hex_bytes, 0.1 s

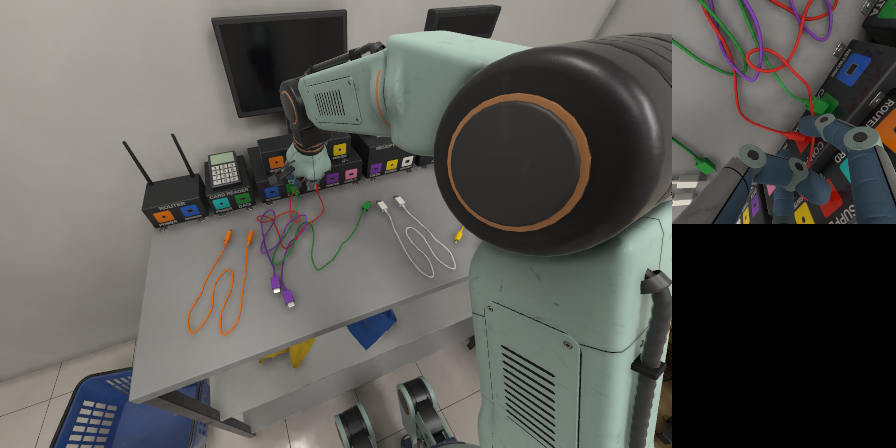R -68 405 507, -11 94 33, -29 -34 89, 36, tips 0 28 102, 21 12 146, -22 12 147. Base. Head -21 47. Camera 490, 0 73 68, 100 0 0

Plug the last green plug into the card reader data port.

6DA7B67998777F3826BF9800800800800800800800800800800800800800800
